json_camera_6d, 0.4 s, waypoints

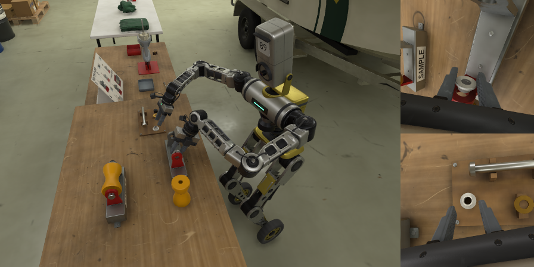R -233 -71 1451, -44 78 44, -38 -61 70, 40. L -110 83 1191, -49 73 48, 84 25 48, 34. Base. Camera 961, 1 -76 -65
{"right": {"position": [-0.233, -0.071, 1.451], "rotation": [-0.814, -0.141, -0.564, -0.378, -0.608, 0.698], "gripper": 0.040}, "left": {"position": [-0.110, 0.083, 1.191], "rotation": [-0.226, -0.641, 0.734, 0.841, 0.252, 0.479], "gripper": 0.034}, "base": [0.000, 0.000, 0.000]}

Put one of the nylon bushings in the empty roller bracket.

{"right": {"position": [-0.233, -0.071, 1.451], "rotation": [-0.814, -0.141, -0.564, -0.378, -0.608, 0.698], "gripper": 0.040}, "left": {"position": [-0.110, 0.085, 1.189], "rotation": [-0.226, -0.639, 0.735, 0.842, 0.251, 0.478], "gripper": 0.001}, "base": [0.000, 0.000, 0.000]}
